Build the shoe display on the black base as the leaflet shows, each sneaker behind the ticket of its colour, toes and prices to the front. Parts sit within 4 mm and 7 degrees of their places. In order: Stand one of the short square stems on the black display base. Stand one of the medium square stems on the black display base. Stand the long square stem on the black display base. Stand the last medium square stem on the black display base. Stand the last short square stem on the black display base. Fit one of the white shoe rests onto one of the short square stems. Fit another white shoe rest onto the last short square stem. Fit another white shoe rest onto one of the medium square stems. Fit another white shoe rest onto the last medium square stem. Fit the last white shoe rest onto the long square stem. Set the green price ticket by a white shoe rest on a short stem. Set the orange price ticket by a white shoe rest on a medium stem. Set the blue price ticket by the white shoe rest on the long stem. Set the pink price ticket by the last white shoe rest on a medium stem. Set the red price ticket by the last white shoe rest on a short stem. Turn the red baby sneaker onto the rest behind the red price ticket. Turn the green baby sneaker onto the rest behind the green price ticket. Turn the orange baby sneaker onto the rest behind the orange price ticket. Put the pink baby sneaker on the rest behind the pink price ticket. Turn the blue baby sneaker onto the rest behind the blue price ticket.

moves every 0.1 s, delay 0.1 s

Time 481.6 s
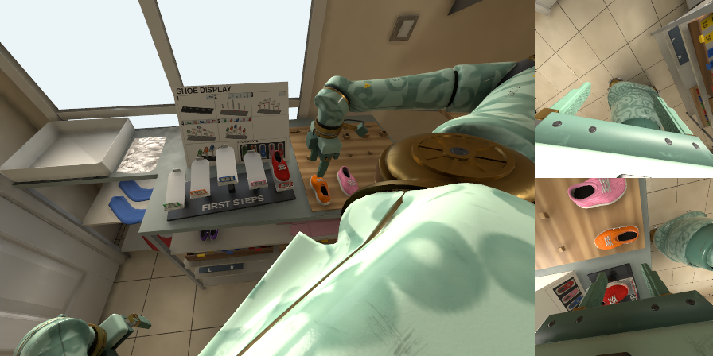C549 R540609355499600500508500400060e600533324 L411662251500600500565500576110e456614195 E450549

R550511505500529499500
R551510505500530500500
R550510505500529500500e514501473
R550510505500529500500e513505473
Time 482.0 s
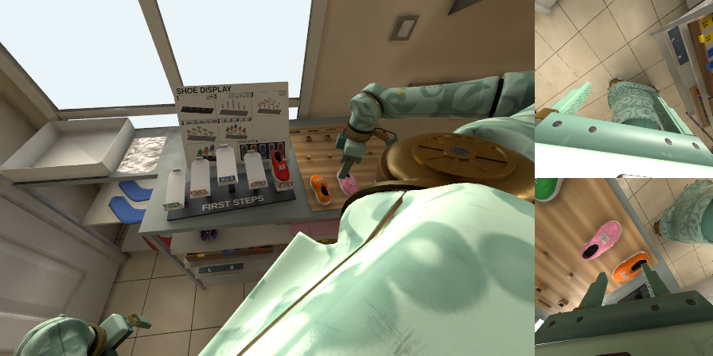C549 R562613357499600500463500407060e609531311 L411662251500600500565500576110e456614195 E450549

R550510505500529500500
R550510504500529499500
R550510505501530499500
R550510505501530500500
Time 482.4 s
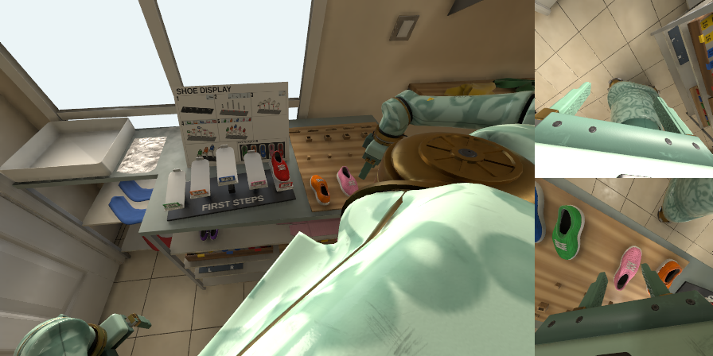C549 R580618359499600500431499427060e613533301 L411662251500600500565500576110e455614195 E450549

R550510505501529500500e504510488
R549510505500529499500e502511493
R546510504500527499500e501511496
R536509503500522499500e500510500
